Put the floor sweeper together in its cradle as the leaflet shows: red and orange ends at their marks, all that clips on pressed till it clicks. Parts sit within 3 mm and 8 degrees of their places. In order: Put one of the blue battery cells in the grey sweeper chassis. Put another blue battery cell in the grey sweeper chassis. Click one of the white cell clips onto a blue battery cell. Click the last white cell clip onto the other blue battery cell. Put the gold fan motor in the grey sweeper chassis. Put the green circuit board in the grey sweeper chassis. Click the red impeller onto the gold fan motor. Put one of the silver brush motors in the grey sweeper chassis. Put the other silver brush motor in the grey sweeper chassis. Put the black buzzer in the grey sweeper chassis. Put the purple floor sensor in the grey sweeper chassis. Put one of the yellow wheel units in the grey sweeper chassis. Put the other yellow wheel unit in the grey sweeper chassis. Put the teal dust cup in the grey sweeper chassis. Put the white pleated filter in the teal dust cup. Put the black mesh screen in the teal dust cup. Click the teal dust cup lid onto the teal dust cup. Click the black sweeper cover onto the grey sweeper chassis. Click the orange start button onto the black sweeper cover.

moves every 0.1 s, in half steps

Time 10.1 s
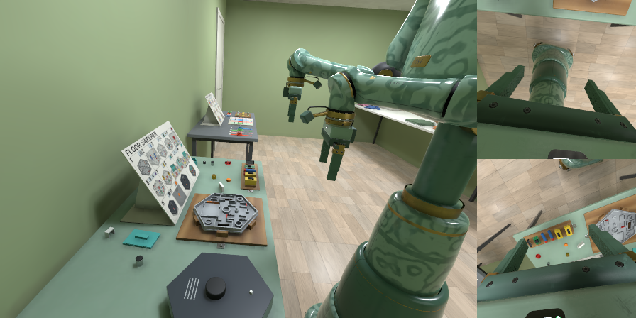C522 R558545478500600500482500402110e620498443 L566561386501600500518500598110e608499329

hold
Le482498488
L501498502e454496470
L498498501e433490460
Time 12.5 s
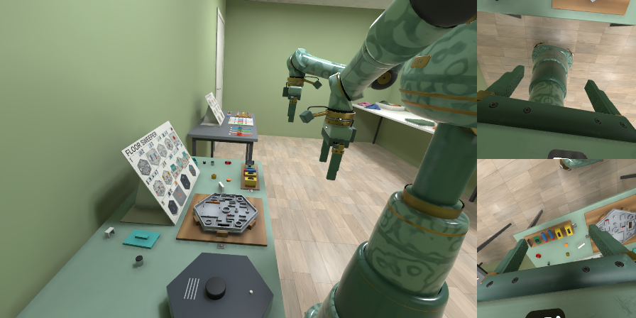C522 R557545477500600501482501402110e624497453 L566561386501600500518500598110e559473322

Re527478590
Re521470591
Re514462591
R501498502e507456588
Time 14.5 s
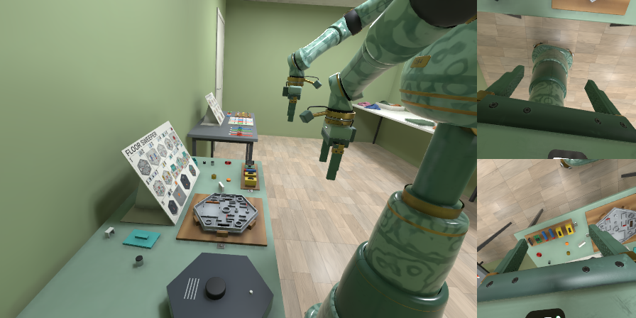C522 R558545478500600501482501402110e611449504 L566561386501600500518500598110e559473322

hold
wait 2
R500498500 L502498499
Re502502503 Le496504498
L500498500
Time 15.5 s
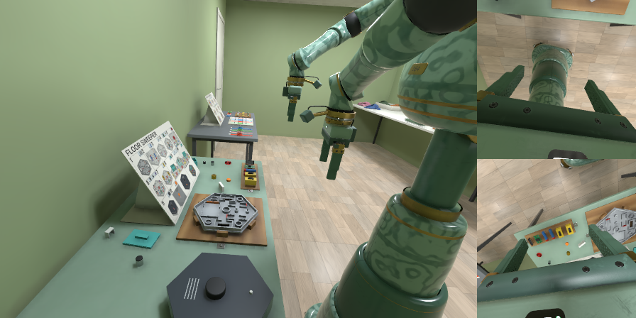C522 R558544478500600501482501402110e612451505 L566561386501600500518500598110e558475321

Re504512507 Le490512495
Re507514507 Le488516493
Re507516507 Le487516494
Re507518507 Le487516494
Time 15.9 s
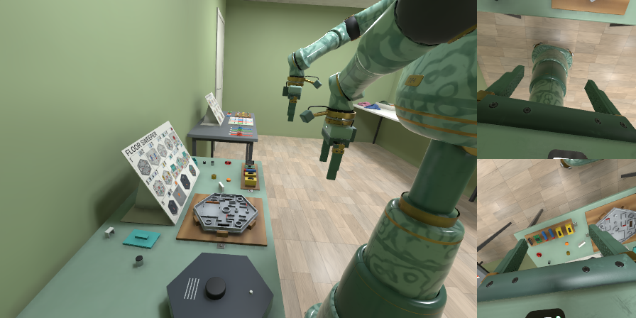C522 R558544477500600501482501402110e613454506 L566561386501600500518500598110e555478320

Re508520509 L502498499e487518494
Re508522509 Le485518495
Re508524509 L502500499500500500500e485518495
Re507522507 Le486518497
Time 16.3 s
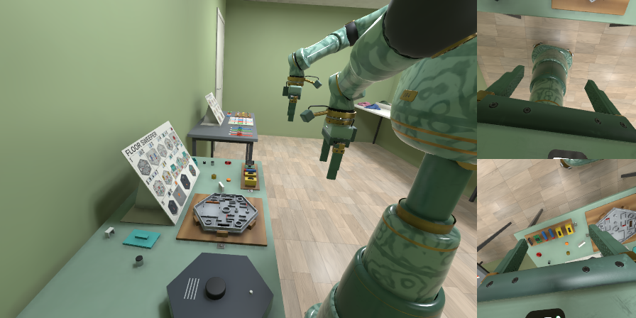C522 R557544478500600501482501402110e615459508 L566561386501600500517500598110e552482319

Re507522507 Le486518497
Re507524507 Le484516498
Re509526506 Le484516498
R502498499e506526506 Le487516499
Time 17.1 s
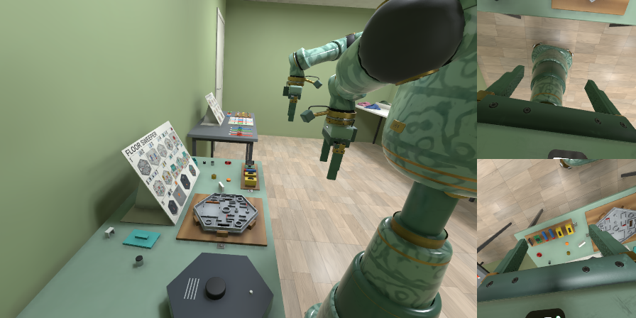C522 R558544477500600501482501402110e618470511 L566561386501600500518500598110e546489318

Re505526504 Le487512502
Re502526503 Le487512502
Re502528503 Le487514502
Re502530503 Le487514502
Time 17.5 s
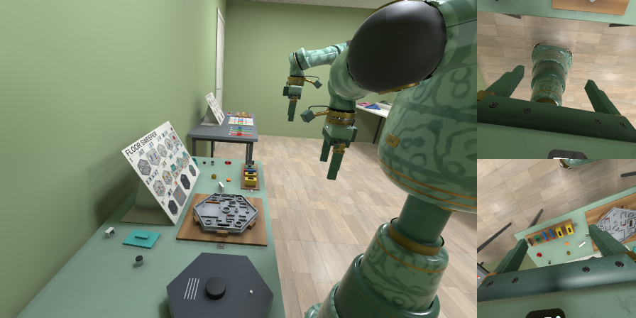C522 R558544478500600501482501402110e619475512 L566561386501600500517500598110e543492318

Re502530503 Le488514503
Re502530503 L502500499e488512503
Re501526502 Le489510502
Re501522502 Le492508503
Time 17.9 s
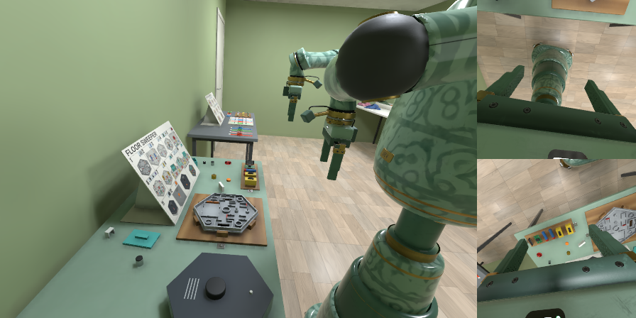C522 R558544477500600501482501402110e620482513 L566561386501600500517500598110e541495319

Re498518501 Le494506502
R502502499499500498500e498516501 Le494506502
Re498514501 L502502499e494506502
L500502500e496506501
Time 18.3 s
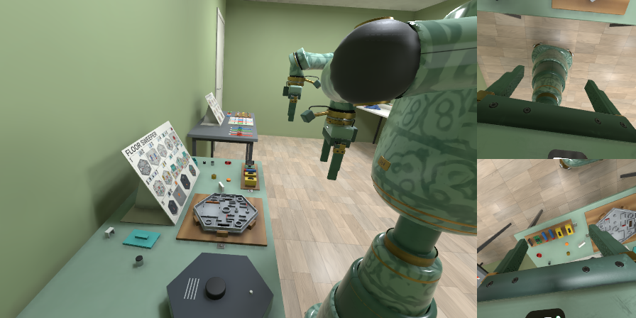C522 R558545478500600500482500402110e620485513 L566561386501600500517500598110e539496319

Le497504502
hold
hold
hold
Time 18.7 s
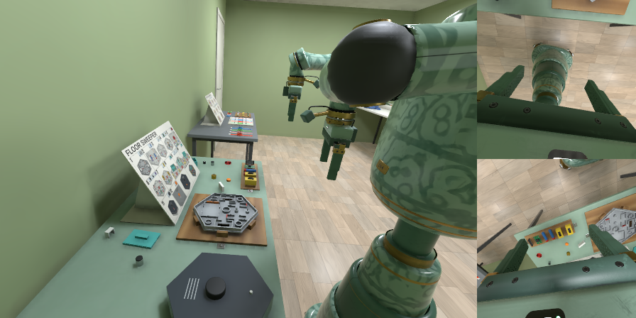C522 R558544478501600500482500402110e620486513 L566561386501600500517500598110e539496319

hold
hold
hold
R500498500e501512502 L502498499e497504499
Re501520502 Le494506502
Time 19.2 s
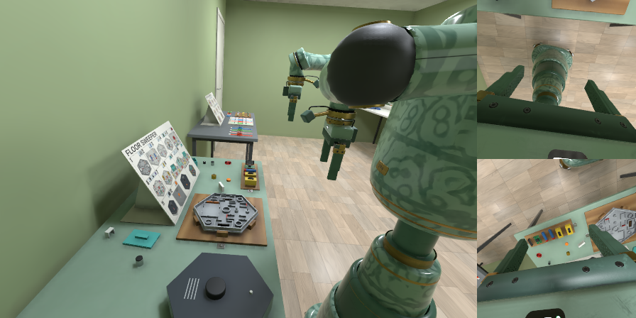C522 R558544478501600500482500402110e620487513 L566561386501600500517500598110e539497319

Re501522502 Le492506503
Re498520501 Le492504503
R502500499 L500500500
Re498514501 L502502499e497506502
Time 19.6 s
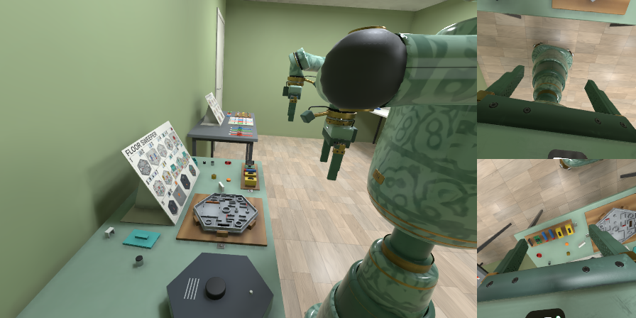C522 R557544478500600500482501402110e620491513 L565561386501600500517500598110e537498320

hold
hold
hold
hold
hold
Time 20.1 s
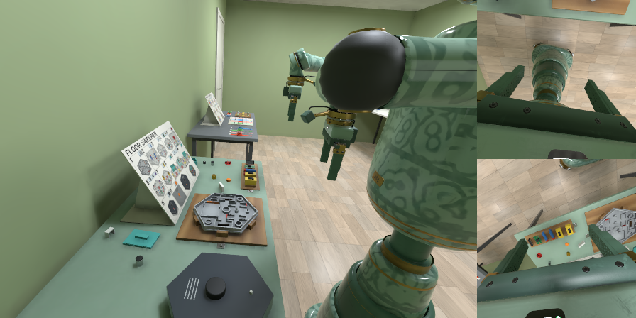C522 R558544478501600500482501402110e620493513 L566561386501600500517500598110e537499320

hold
B502496501
B505490502
B509482504
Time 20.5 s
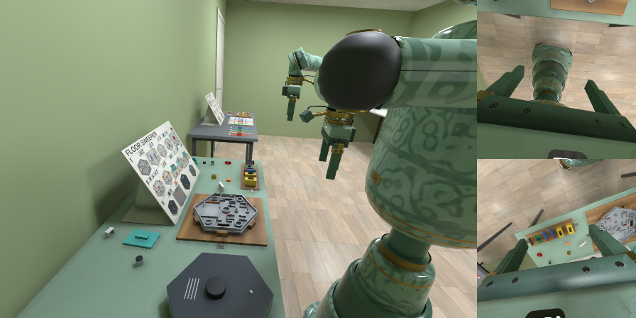C522 R556544480501600501482501402110e619493515 L565561388501600500517500599110e537499322

B512474505
B516466506
B519460508
B522454510
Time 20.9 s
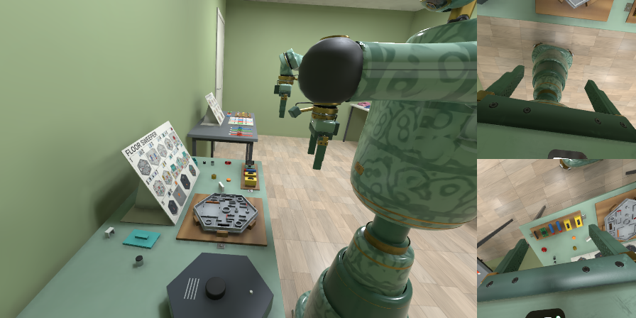C522 R550544495501600501485501401110e612493530 L560561404501600500515500599110e534499335

B525448511
B527444511
B529441511
B530439512
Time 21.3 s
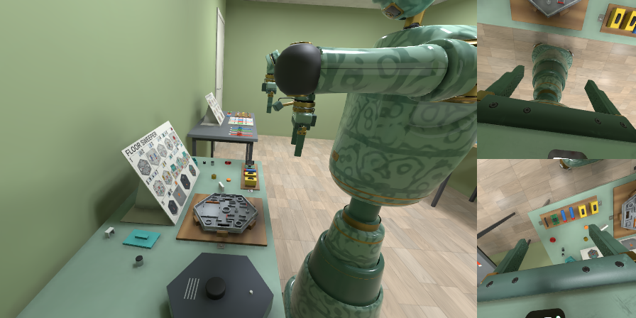C522 R538545519501600501488501401110e599493555 L551561428501600500511500599110e528499357

B530438513
B530438513
B530439512
B528442511
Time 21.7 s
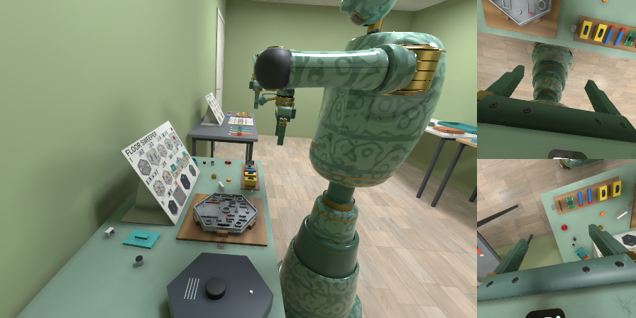C522 R524545544501600500492500400110e584493582 L541561453501600500508500600110e520499382

B526444511
B524449511
B522454509
B520460508
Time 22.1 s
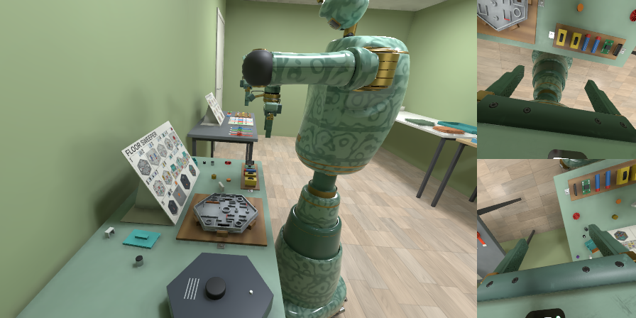C522 R513545563501600500495500400110e571493604 L533561473501600500505500600110e513499402

B516467507
B512474505
B509481503
B505490502
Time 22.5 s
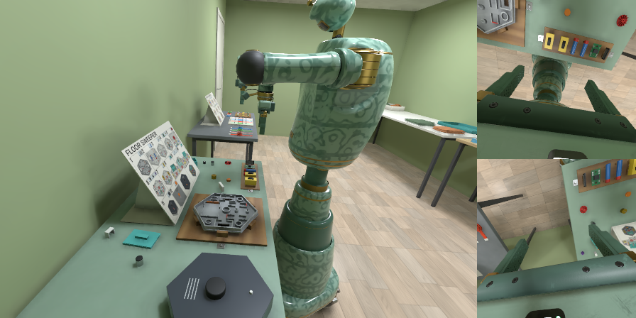C522 R508545572501600500496500400110e564493616 L528561482501600500503500600110e509499413

hold
hold
R502498496
hold
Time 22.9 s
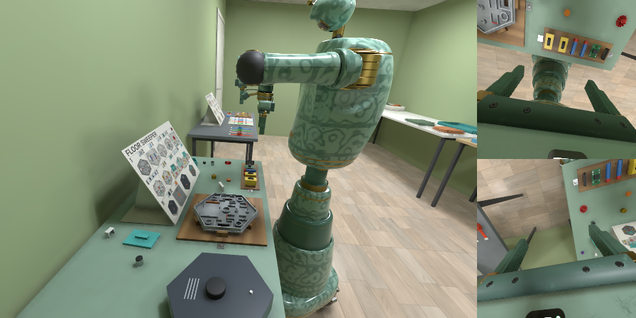C522 R507544572501600501496501400110e563493617 L528561482501600500503500600110e509499413

hold
hold
hold
L501516504500514500477
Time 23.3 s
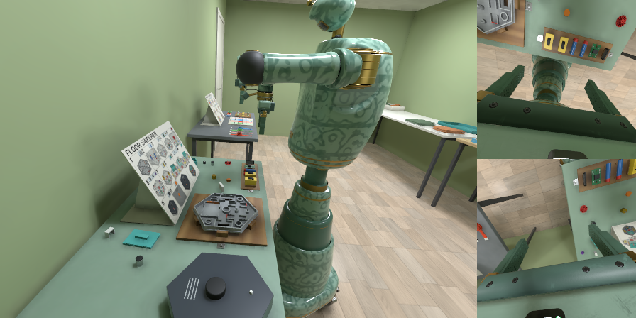C522 R507545572501600501496501400110e563493617 L528561483501600500504500600109e509499413

L498536511500528500500
L493556519500544500500
L491570523498558501500
L490584525498570501500e518588524
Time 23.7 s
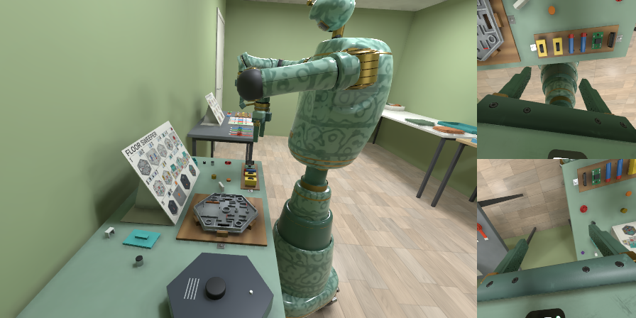C522 R507545572501600501496501400110e563493617 L527575487501600499540500591087e510510417

L491592530498576501500
L492598532500578500500
L489598531501580502500
L489598531501580502500
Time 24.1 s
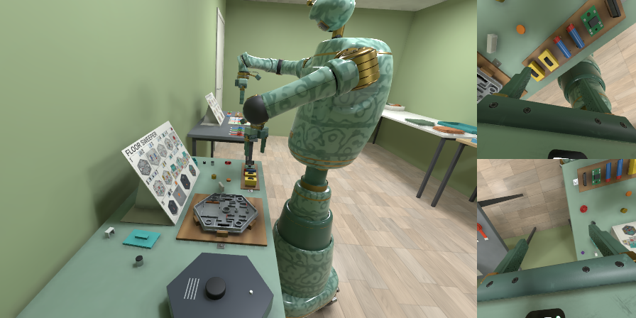C522 R507545572501600501496501400110e563493617 L525596494501600499585500553087e516528423

L491594530499578503500
L491586527499570503500
L493572522501558502500
L494552516501544502500
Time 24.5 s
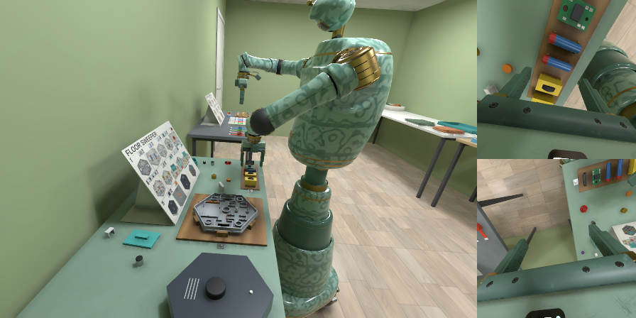C522 R507545572501600501496501400110e563493617 L523614499501600498600500508087e523539430

L496534512501530502500
L497516507501514502500
hold
hold
hold
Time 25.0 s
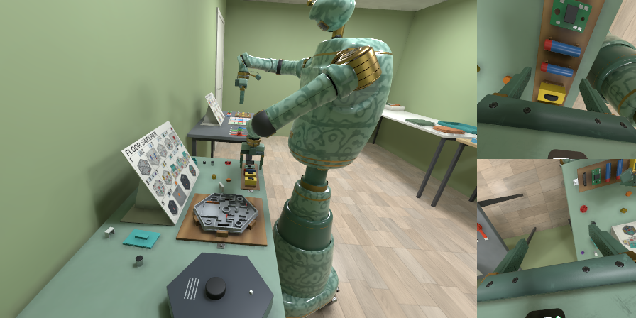C522 R507545572501600501496501400110e563493617 L522617500500600498600500498087e525541432

L502518499502500499500
L502534499
L502534499501500497500
L500526500
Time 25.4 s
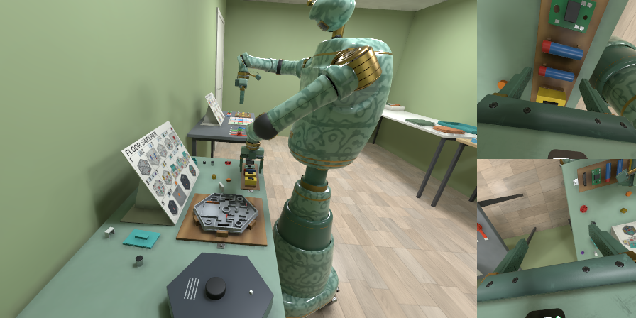C522 R507545572501600501496501400110e563493617 L523622500501600499600499498087e527544433

L500516500
hold
hold
hold
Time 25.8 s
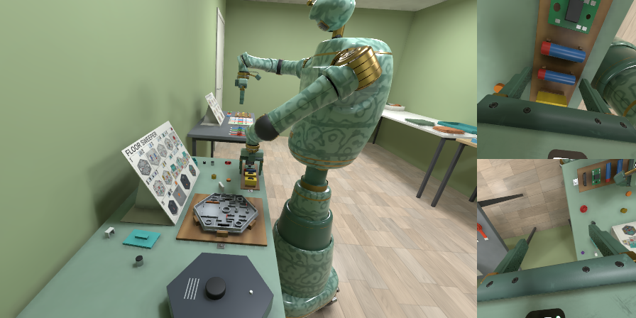C522 R507545572501600501496501400110e563493617 L523624500501600499600499498087e528544433

L500498500500500500460
L500498500500500500460
L502500499500500500460
L502500499500500500490
L502500499500500500490
L500500500500500500490
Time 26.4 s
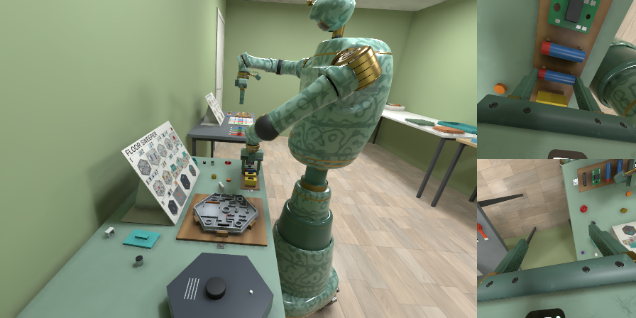C522 R507545572501600501496501400110e563493617 L523624500501600499600499498064e528544433

L500488500
L500468500
L498446489
L496432472500500500500
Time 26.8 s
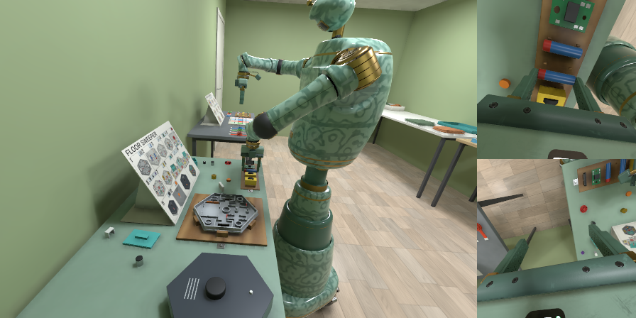C522 R507545572501600500496501400110e563493617 L522618499501600499600499498064e525542431

L491438442
L486462406
L481484383
L480496374
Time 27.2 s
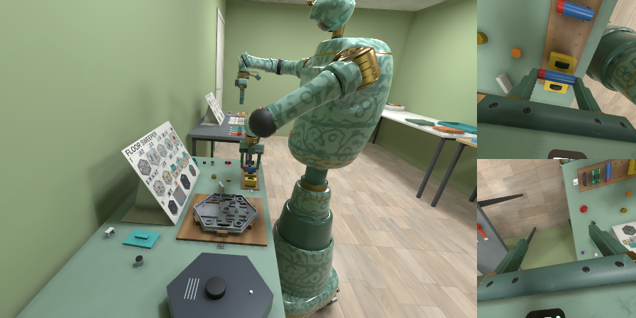C522 R507545572501600500496500400110e563493617 L519609481501600500600499498064e521536412

L480500374
L480500374
L480500374
L480500374
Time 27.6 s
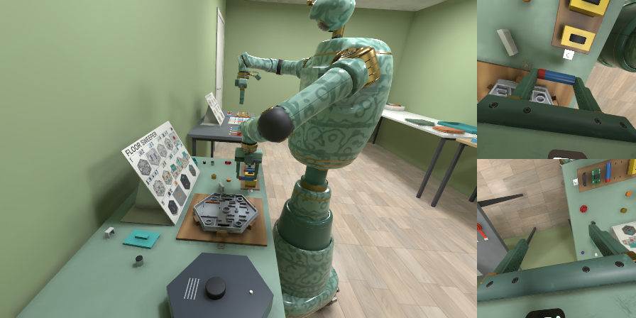C522 R507545572501600500496500400110e563493617 L515609454501600500600499498064e527531387

L480500374498500501500
L478500376
L480500377
L480502374
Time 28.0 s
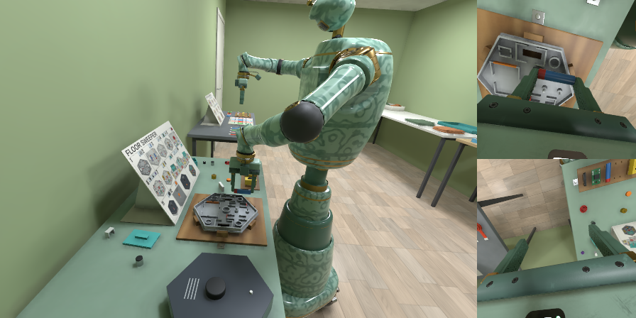C522 R507545572501600500496500400110e563493617 L511609427501600499600499498064e539524368

L481506383
L484514403
L488524431
L494530466
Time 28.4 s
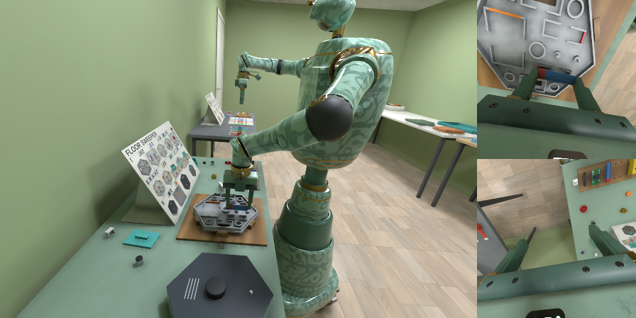C522 R507545572501600501496501400110e563493617 L507612406501600500600499498064e547520360

L498524489
L502512499
hold
hold
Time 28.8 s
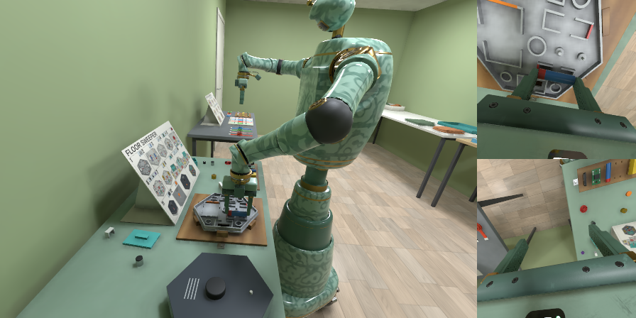C522 R507545572501600501496501400110e563493617 L507615405500600499600500498064e548521360

L500498500
hold
hold
L500498500
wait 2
L498506501
L497512502502500499500
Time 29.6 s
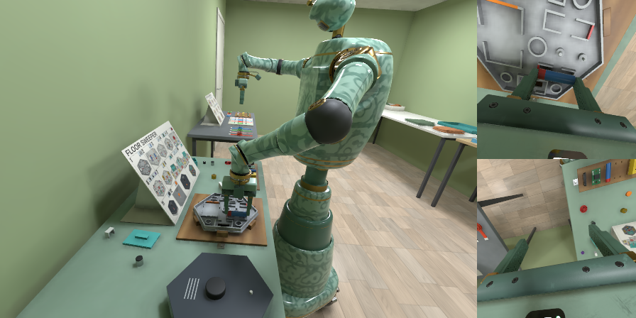C522 R507545572501600501496501400110e563493617 L507616405500600500600499498064e547522361

L498510504
hold
L499500503
L501500502
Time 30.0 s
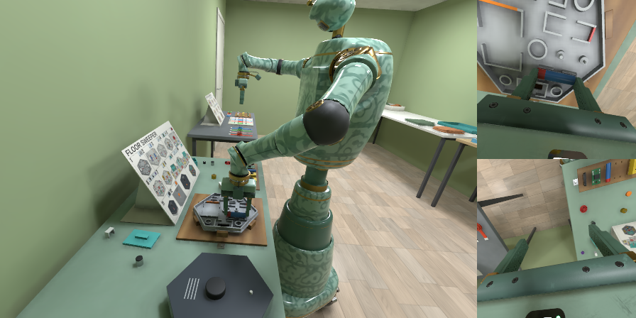C522 R507545572501600501496501400110e563493617 L506617406501600500600499498064e547523362

L500508500
L502514499
L502510499
hold
hold
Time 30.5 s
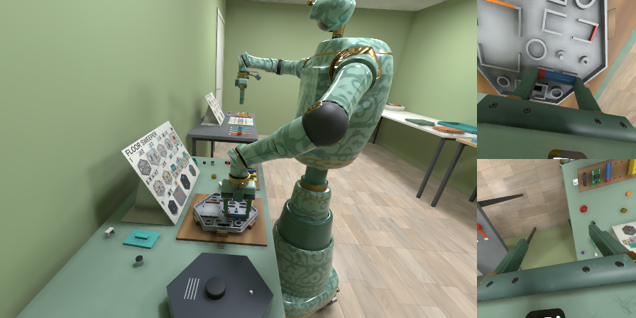C522 R507545572501600501496501400110e563493617 L506619406501600500600499498064e547523362

R503514486500490500477 L500502500500500500510
R507534471500478500500 L500500500500500500505
R512552456500468500500 L500484500
R516566444500458500500 L497466499500498500500
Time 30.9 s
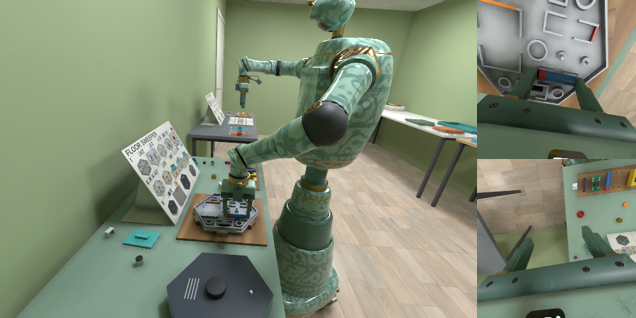C522 R508551567501600501511501401087e561495616 L506618406501600500600499498069e547523362

R520580432500450500500 L484452501500488500500
R520588425500444500500 L471442502500478500500
R521592422500442500500 L463440502500474500500
R521590422501442502500 L463448502500474500500
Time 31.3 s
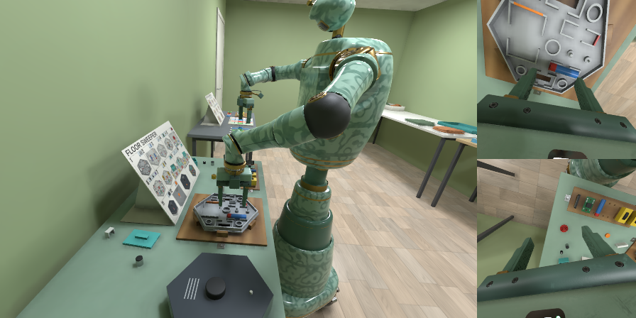C522 R513570551501600501549500413087e551504610 L501606406501600500599499512069e546518361

R522592421499442503500 L471460502500478500500
R523592423498442501500 L479474501500486500500
R522592424500442500500 L489486502500492500500
R521592422500442500500
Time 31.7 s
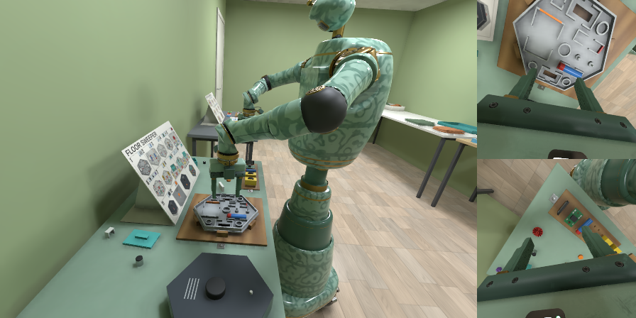C522 R517590534501600501581500442087e542518599 L496600407501600500597499524069e544516361

R521590422498442501500
R522588424499444503500
R518580433499450503500 L502500499
R516568444500456500500
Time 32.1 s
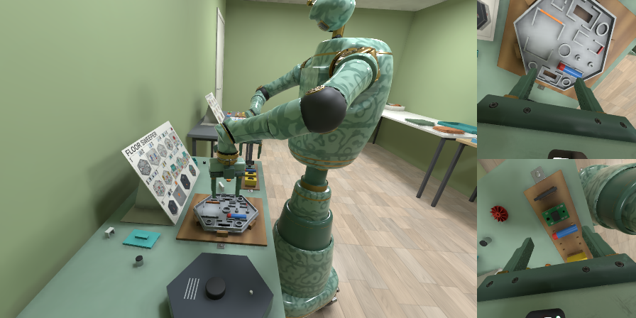C522 R522607520500600501597500475087e537533585 L496600407501600500597499524069e543516361

R511548459500468500500
R507532474499480503500
R504516488499490503500
hold
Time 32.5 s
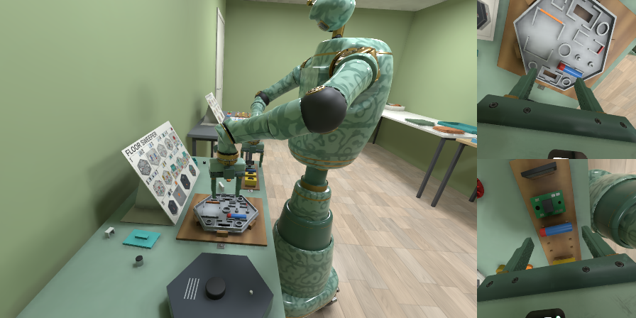C522 R524617512499600501600501497087e536538578 L496600406501600500597499524069e544516361

hold
hold
hold
R498514501499500498500 L500500519500500500478
R497528502498500497500 L502500539
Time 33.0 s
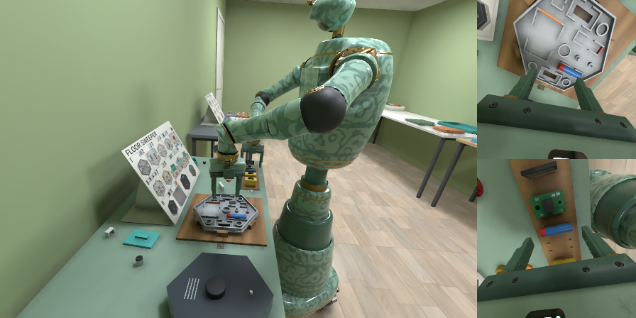C522 R524618512500600501600500497087e537538578 L496600408501600500597499524057e543517362

R498530504 L502498561
R499524503 L504498572
R501514502 L504500562
R502504499 L503500541
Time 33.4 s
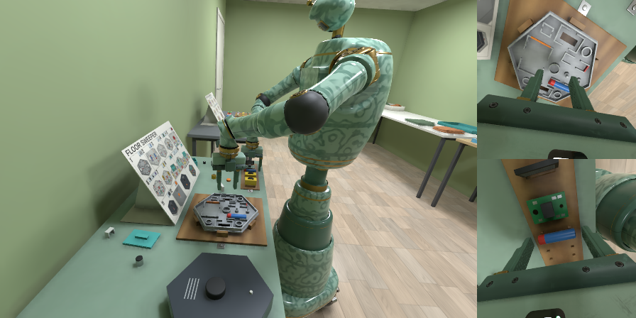C522 R523624512501600500600499497087e538541577 L496600421501600500597499524047e537519368

L501498521
hold
hold
hold
R500500500500500500460
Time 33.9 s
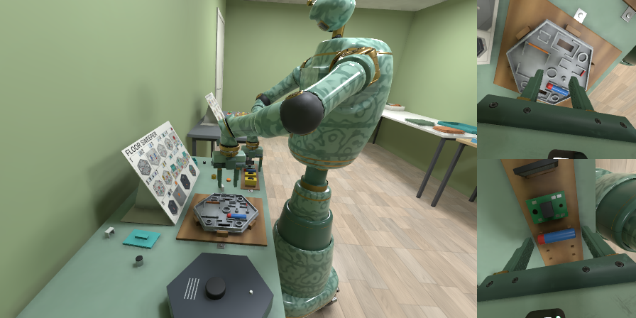C522 R523624512501600500600499497087e538541577 L497600424501600500597499524047e536520369

R500500500500500500460
R500498500500500500460
R500498500500500500490
R500498500500500500490
R500500500500500500490 L501500502
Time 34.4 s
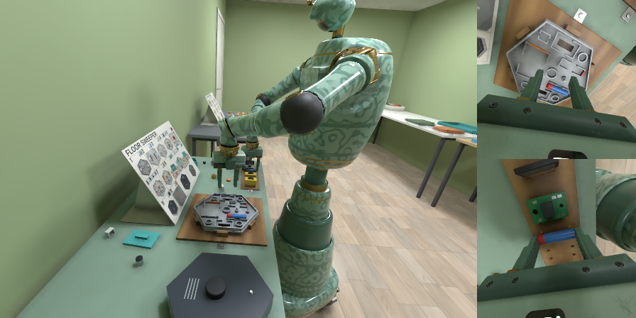C522 R523624512501600500600499497064e538541577 L497600424501600500597499524047e536520369

R500488500
R502468499500498500500
R496460493500480500500
R487466484502452499500
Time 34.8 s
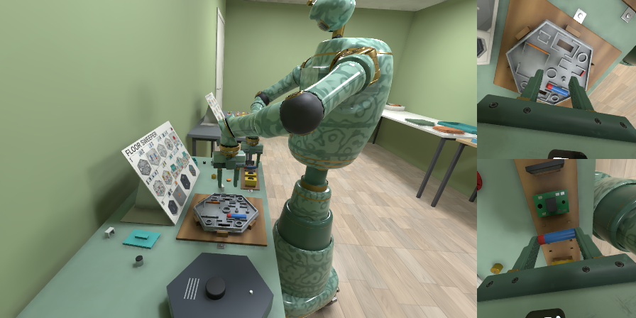C522 R522617511501600500600499508064e536538578 L497600424501600500597499524047e536520369

R481476474502428499500
R478482469500414500500
R476484468500408500500
R475484466500406500500
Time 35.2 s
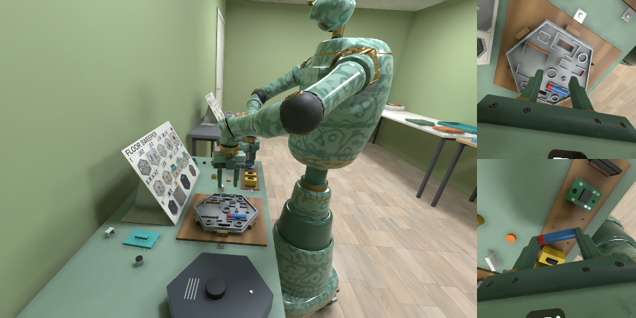C522 R517614504501600501574499567064e530535572 L497600424501600500597499524047e536520369

R474486467501406502500
R474488467501406502500
R474488467500406500500
R475488466500406500500
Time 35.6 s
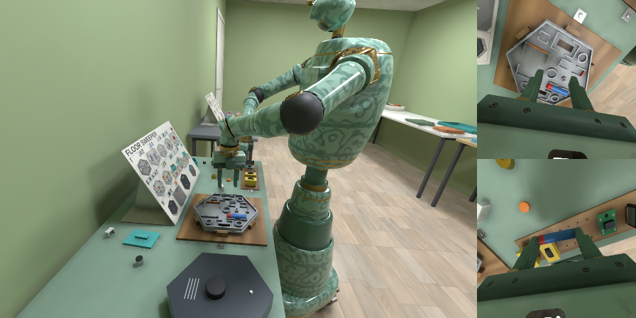C522 R512612498501600501521499598064e526532564 L497600424501600500597499524047e536520369

R476488468501406502500
R475488469501406502500
R478488469500412500500
R480490473500424500500
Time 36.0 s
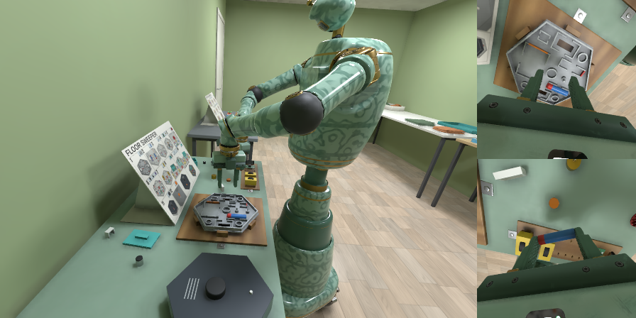C522 R506609490500600501448499585064e523530557 L497600424501600500597499524047e536520369

R484492479500440500500
R488494486498456501500
R495496492498474501500
R499498496500490500500
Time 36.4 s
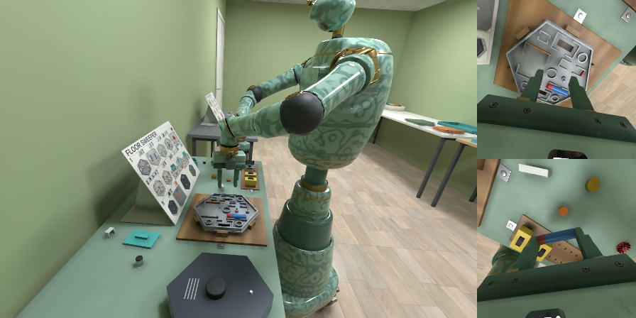C522 R504608488499600500426499567064e522530553 L497600424501600500597499524047e536520369

R500500500
hold
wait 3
R503498501
hold
